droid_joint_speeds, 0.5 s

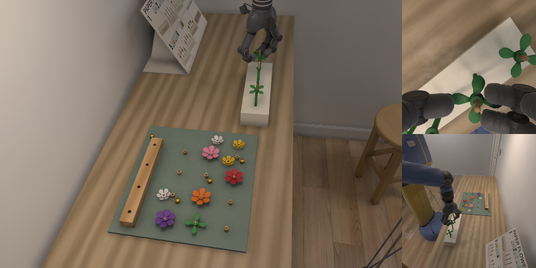R joints 96 57 -119 108 -65 -5 -101, 674 -411 157, 1 0 -100, -50 -87 0, 28, tips 0 -27 158, 15 24 160, -15 23 160. Torso joints 899. Base. Camera 427 575 817, 31 -63 -71, -92 -38 -6

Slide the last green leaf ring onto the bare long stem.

[0.04, 0.01, 0.02, 0.03, -0.05, 0.02, 0.02, 0.69, 0.000, -0.007, 0.000, 0.000, 0.006, 0.000, 0.000, 0.007, 0.000, 0.000, 0.000, 0.000, 0.000]
